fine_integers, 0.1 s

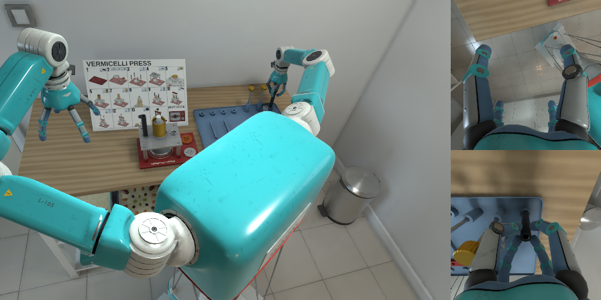R 373 -730 110, 0 -1 -100, -98 -22 0, 22, tips 0 -17 123, 17 0 124, 0 18 123, -18 0 123. L 449 206 409, 0 0 -100, 0 -100 0, 126, tips 0 73 123, 73 0 123, 0 -73 123, -73 0 123. Base. Camera -186 401 973, 39 -56 -73, -73 -67 12
37349,-72998,11028,24499,-19576,92,2191,0,-1732,12311,1746,0,12354,0,1799,12346,-1811,0,12331,44863,20643,40948,31413,-1,-32,12610,0,7271,12312,7280,0,12308,0,-7277,12310,-7279,0,12308,0,0,0

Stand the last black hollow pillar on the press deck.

37360,-73021,10955,24506,-19564,105,100,0,-1226,12312,1142,0,12356,0,1195,12347,-1310,0,12333,44865,20659,40948,31412,1,-17,12610,0,7273,12311,7280,0,12308,0,-7277,12309,-7280,0,12308,23,-1,0
